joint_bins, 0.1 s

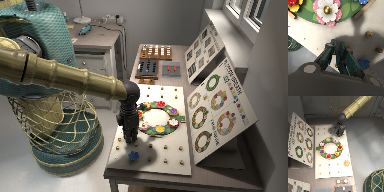R joints 140 51 23 110 -67 -60 -2, 676 -398 35, 0 0 -100, 60 -80 0, 12. Torso joints 443. Camera 856 -939 694, -17 77 -61, 98 22 0

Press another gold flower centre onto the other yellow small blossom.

129 128 128 128 129 127 128 19 128
